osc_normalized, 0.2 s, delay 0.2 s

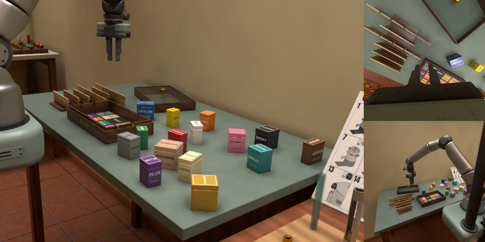R 509 325 197, 0 0 -100, 62 -79 0, 20. Base. Camera -101 -936 411, 56 77 -31, 81 -58 4

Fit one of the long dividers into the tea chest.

[-0.089, 0.294, -0.231, 0.002, -0.009, 0.526, 0.63, 0.000, 0.000, 0.000]
